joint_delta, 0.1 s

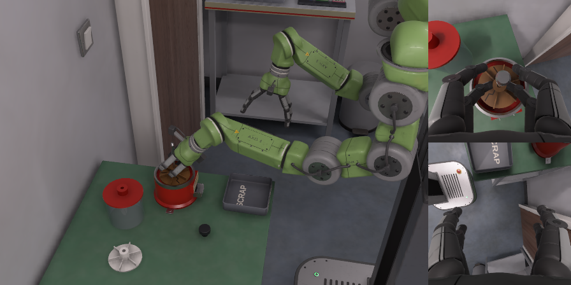R joints 2 -41 65 99 130 146 131, 392 -171 194, 18 14 -97, 98 -14 16, 126, tips 18 -74 147, 18 74 147, -18 74 147, -18 -74 147. L joints -15 -6 55 47 18 -67 109, 659 43 121, 61 -16 -78, -25 -97 0, 42, tips 18 29 146, 18 -29 147, -18 -17 146, -18 18 146. Torso joints 785. Base. Camera 289 1171 1212, 15 -75 -65, -98 -19 -1

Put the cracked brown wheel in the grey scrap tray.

L500497509503503489504501t500499499i500500500m500514495r500486495 B500500500
